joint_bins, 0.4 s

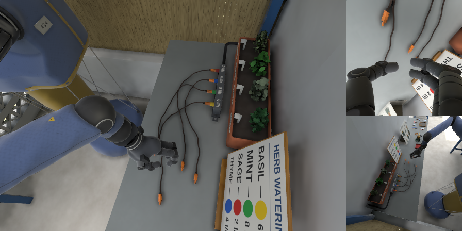R joints 118 75 -124 125 -71 -19 117, 654 -505 114, 37 -11 -92, 88 36 31, 24, tips 0 -25 159, 15 22 160, -15 22 160. Torso joints 668. Base. Camera 769 -656 785, -13 46 -88, 99 9 -10

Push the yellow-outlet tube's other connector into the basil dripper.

120 127 131 74 101 193 121 40 128 128 128 128 128 128 128 128 128 128 128 128 128
